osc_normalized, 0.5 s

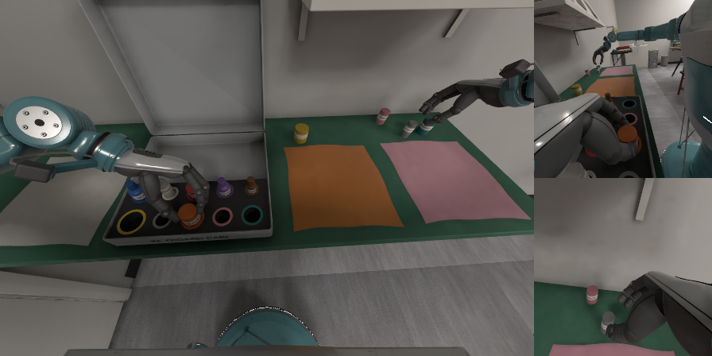R 662 -447 80, 15 45 -88, 95 -31 0, 42, tips 15 18 124, 22 75 126, 4 76 125. L 384 150 63, -50 -27 -82, -43 90 -3, 28, tips 14 -24 124, 21 -67 126, 4 -67 125. Base. Camera 234 0 374, 59 0 -81, 0 -100 0

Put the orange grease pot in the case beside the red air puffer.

[0.000, 0.000, 0.000, 0.000, 0.000, 0.000, 0.13, 0.000, 0.000, 0.000, 0.000, 0.000, 0.000, 0.000, 0.000, 0.000, 0.000, 0.000, -0.027, 0.000, 0.000, 0.000, 0.73, 0.000, 0.000, 0.000, 0.000, 0.000, 0.000, 0.000, 0.000, 0.000, 0.000, 0.000, 0.000]
